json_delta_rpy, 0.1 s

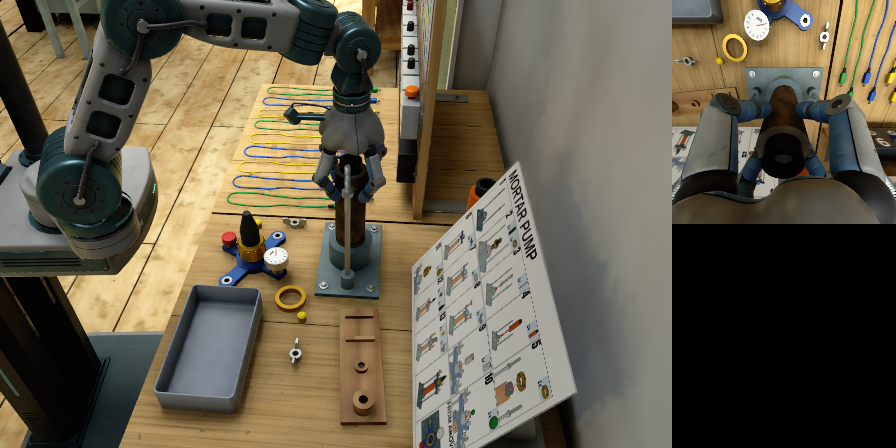R 569 -15 189, 0 0 -100, 78 63 0, 49, tips 0 -35 156, 34 0 157, 0 33 157, -34 0 157. Base. Camera 542 -793 794, 0 74 -67, 100 -1 -1

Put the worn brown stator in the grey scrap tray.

{"arm": {"position": {"x": 0.3, "y": -0.3, "z": 13.1}, "grip": 0.21}}
